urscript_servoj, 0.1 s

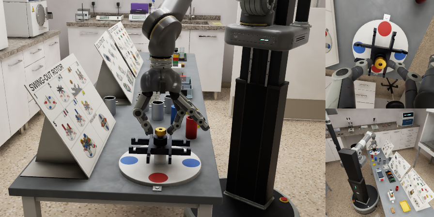R joints 8 70 27 54 -49 73 -136, 789 55 122, 0 0 -100, -67 74 0, 39, tips 0 -32 176, 30 125 157, 0 30 178, -30 125 156. Torso joints 914. Base. Camera 1546 628 519, -75 -56 -34, -60 80 2
servoj([0.1317, 1.2149, 0.4665, 0.9353, -0.8499, 1.2726, -2.3689])
rq_move(189)
set_thumb([0.000, -0.032, 0.176])
set_index([0.030, 0.125, 0.157])
set_middle([0.000, 0.030, 0.178])
set_ring([-0.030, 0.125, 0.156])
set_torso([0.914])
set_base([0.000, 0.000, 0.0000])

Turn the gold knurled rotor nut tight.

servoj([0.1429, 1.2220, 0.4951, 0.9329, -0.8825, 1.2817, -2.6138])
rq_move(205)
set_thumb([0.000, -0.027, 0.176])
set_index([0.030, 0.124, 0.157])
set_middle([0.000, 0.025, 0.178])
set_ring([-0.030, 0.126, 0.156])
